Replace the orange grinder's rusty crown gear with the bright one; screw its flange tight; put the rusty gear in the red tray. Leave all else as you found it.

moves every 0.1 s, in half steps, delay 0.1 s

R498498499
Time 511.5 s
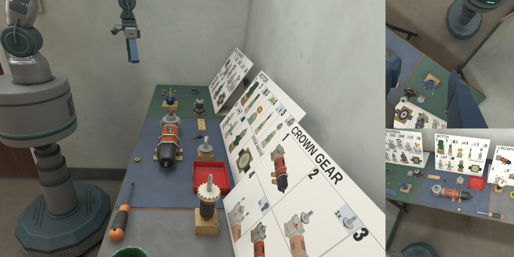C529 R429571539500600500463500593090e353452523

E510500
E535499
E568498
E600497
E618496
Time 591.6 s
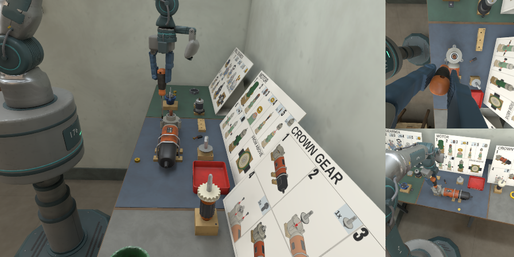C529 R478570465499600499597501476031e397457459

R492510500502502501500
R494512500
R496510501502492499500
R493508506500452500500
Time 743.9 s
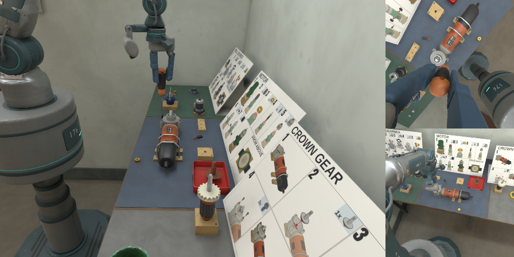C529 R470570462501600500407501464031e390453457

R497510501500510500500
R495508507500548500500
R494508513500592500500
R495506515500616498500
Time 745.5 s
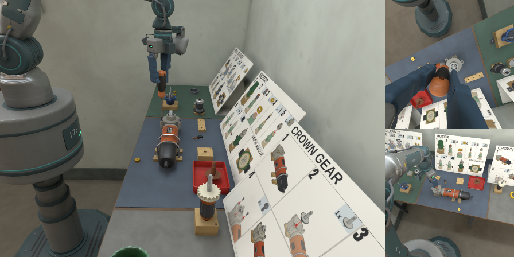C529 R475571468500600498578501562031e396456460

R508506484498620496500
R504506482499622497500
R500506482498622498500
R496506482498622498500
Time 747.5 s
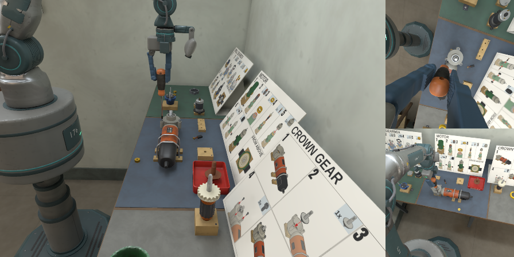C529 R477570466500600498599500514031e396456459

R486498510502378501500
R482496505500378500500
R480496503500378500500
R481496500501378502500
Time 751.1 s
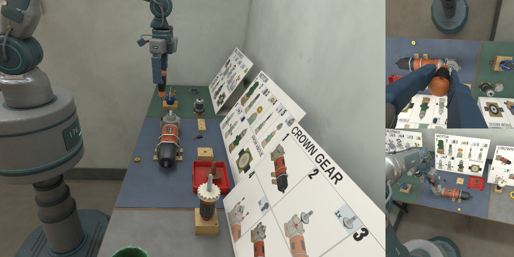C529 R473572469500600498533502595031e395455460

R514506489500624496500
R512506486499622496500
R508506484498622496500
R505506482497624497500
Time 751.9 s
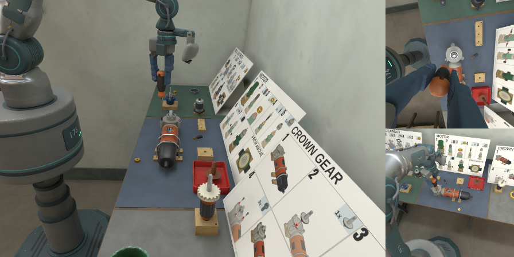C529 R477572463498600499582501442031e398457458

R485504486499616499500
R489496492498574499500
R495486498500530500500
R497484501
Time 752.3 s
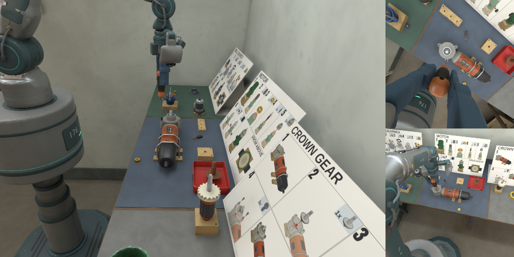C529 R476571461499600500530500404031e396456457

R498488501500492500500
R501496504500452500500
R508498509500408500500
R508498512500384500500
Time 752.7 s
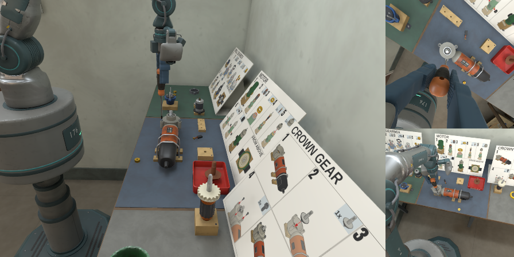C529 R476570462498600499549500413031e396456458

R504496515500378500500
R499496517501378499500
R496496518502380499500
R493498517502380501500
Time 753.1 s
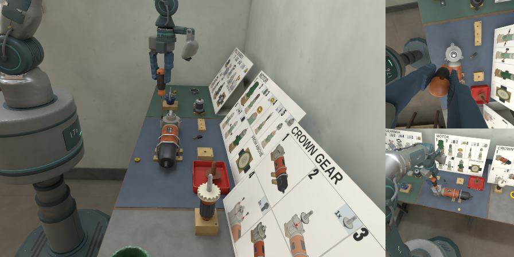C529 R477570465500600498598500481031e396456459

R491498515502378502500
R488498513502378500500
R484496509502378501500
R482496505500378500500
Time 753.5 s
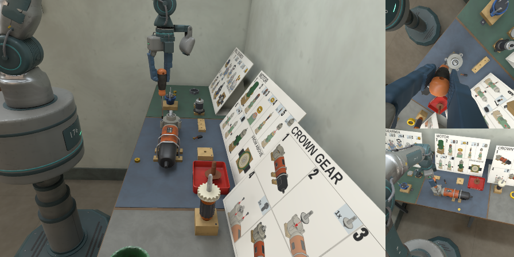C529 R476570468500600499584500554031e395456460

R480498503501378501500
R480498498501378502500
R481498494501378502500
R483496492500378500500
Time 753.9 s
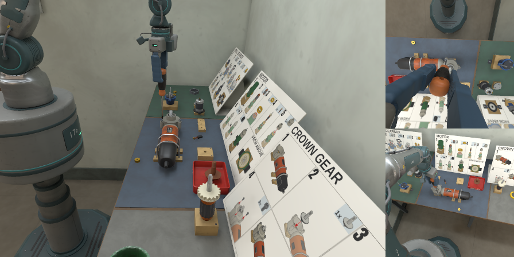C529 R473570469501600499512500599031e392454460

R485496488500378500500
R487498487499380502500
R490498485499380502500
R494498483499378501500
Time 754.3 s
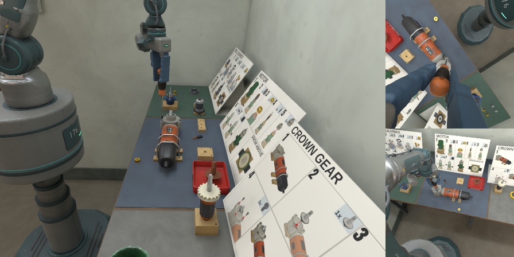C529 R470570466501600500424501565031e390453458

R497496482500378500500
R501496482500378500500
R504498485500386500500
R503498490500426500500
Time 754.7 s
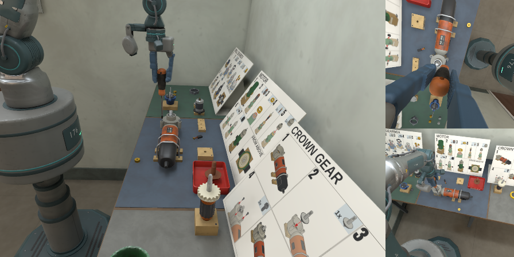C529 R470570463500600501400500495031e390453457

R499498496499470498500
hold
hold
R497500503500506500500
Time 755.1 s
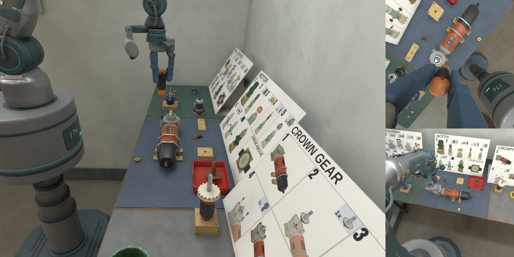C529 R470570462501600500407501462031e390453457

R497504503502510501500
R497508503
R497510501500510500500
R495508507500546500500
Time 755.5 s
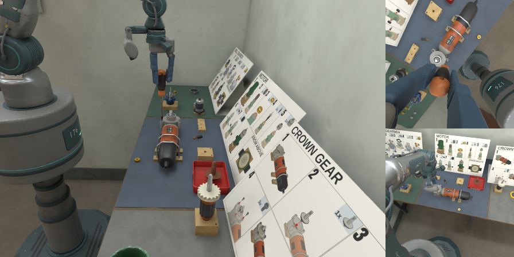C529 R470571462501600500406501466031e391454457

R492506512501588498500
R494506517500612498500
R498506516502618498500
R503506516504618497500
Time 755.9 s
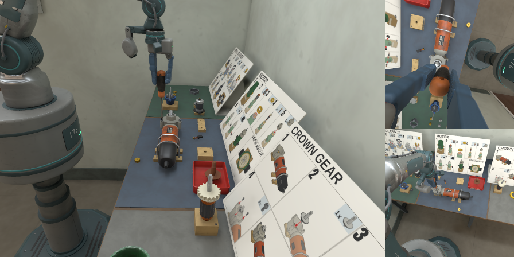C529 R469572464501600499402502517031e391453458

R504506516503618497500
R507506514502616496500
R510506512503616497500
R512504507503618495500
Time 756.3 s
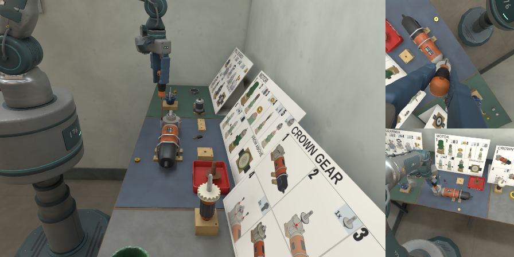C529 R470572468501600498447502585031e392454460

R513504505502618494500
R514504502501618494500
R516504499500618496500
R515504496501618496500
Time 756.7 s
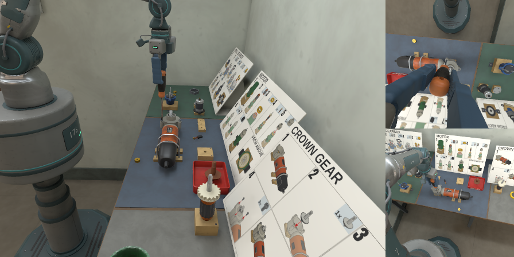C529 R473572469501600497538502593031e395456460

R513504491500616496500
R511504488499616496500
R508504486500618497500
R505504485499618497500
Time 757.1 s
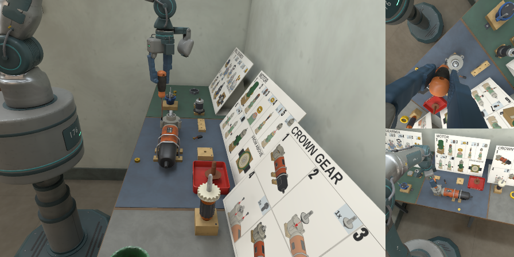C529 R476572467499600498594502535031e398457460

R502504484499618498500
R497504484498618498500
R495504485498612498500
R494504490499574498500
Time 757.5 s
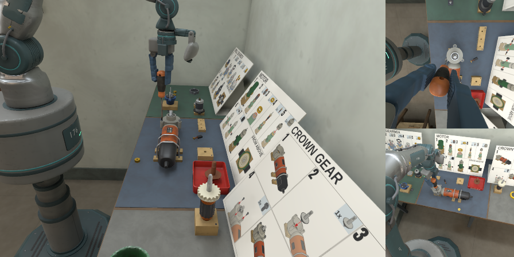C529 R477572465498600498593501464031e398457459

R497504495500532500500
R496506498
hold
R496504498500508500500
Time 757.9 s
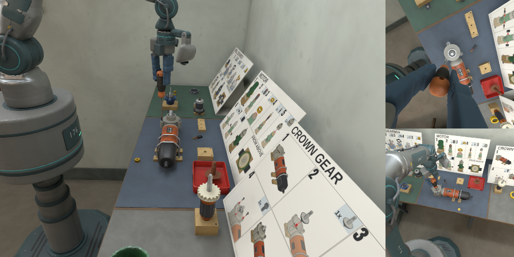C529 R477572463498600499578501437031e398457458

R493504495500530500500
R492504494500556500500
R490504493500570500500
R490506494500570500500
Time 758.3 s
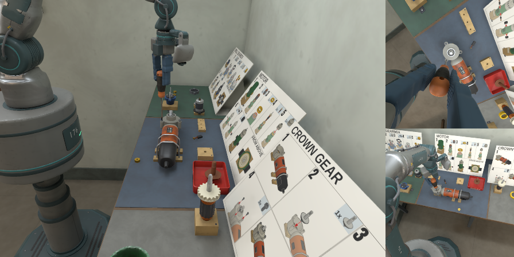C529 R477572462498600499565500424031e398457458

R492506495500548500500
hold
hold
hold
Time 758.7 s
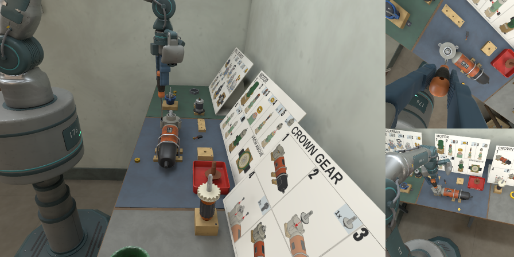C529 R476572461499600500538500408031e397456457

R497504501500492500500
R498500504500482500500
R498492504500484500500
R497484501
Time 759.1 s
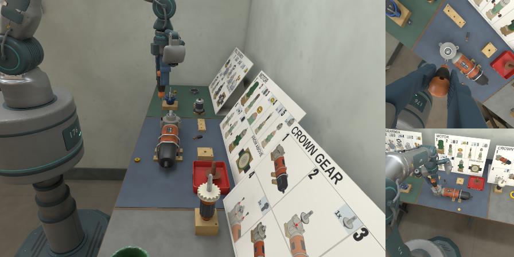C529 R476572462498600499545500411031e397456458

R496484500
R497490501500492500500
R501496507500452500500
R506496515503410499500
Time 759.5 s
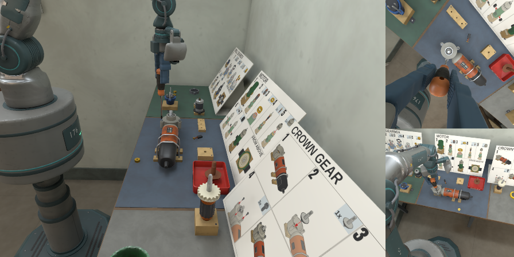C529 R476570462499600499551500414031e396456458

R502494521503388500500
R497494525501384499500
R491494531502382499500
R489494534500382500500
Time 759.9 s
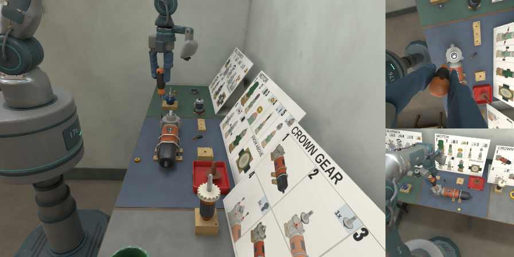C529 R477569467500600499597500476031e396456460

R487494536500382500500
R487494537502382500500
R487494536501382502500
R488496534501382503500
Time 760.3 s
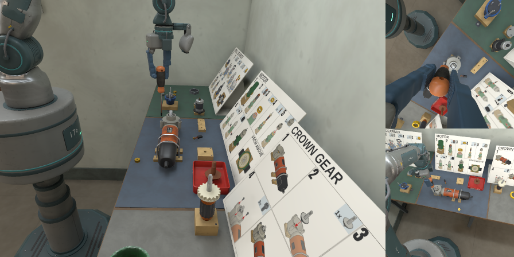C529 R474569474501600499582500557031e394455462

R492496530502382501500
R495496526503384500500
R498496519500384500500
R501496514500382500500
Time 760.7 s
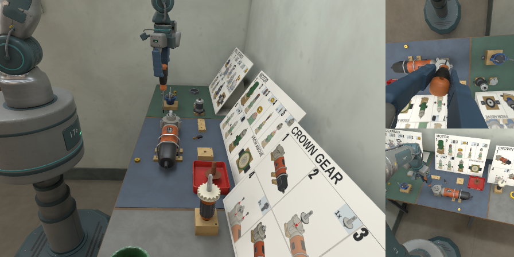C529 R473568481501600499512501599031e393455464

R504496508500382500500
R508498502500382502500
R509498495500382500500
R511498491500382500500
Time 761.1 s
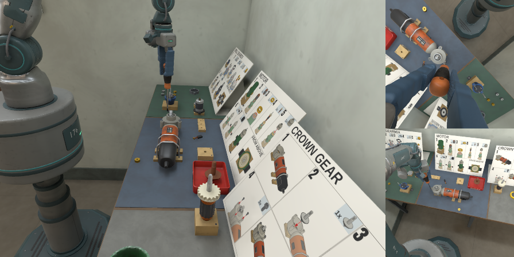C529 R475568482501600499434501575031e394456464

R512498486500382500500
R512498484500382500500
R511500484500382500500
R508500485500390500500
